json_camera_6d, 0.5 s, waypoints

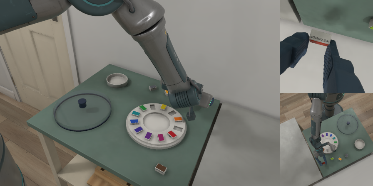R 235 12 805, 44 3 90, -83 -36 42, 29. Base. Camera 1336, 4 -80 -60
{"arm": {"position": [0.235, 0.012, 0.805], "rotation": [-0.337, 0.932, 0.134, -0.833, -0.362, 0.418], "gripper": 0.029}, "base": [0.000, 0.000, 0.000]}

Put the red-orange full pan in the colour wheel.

{"arm": {"position": [0.156, 0.056, 0.730], "rotation": [-0.288, 0.951, 0.112, -0.894, -0.309, 0.325], "gripper": 0.023}, "base": [0.000, 0.000, 0.000]}
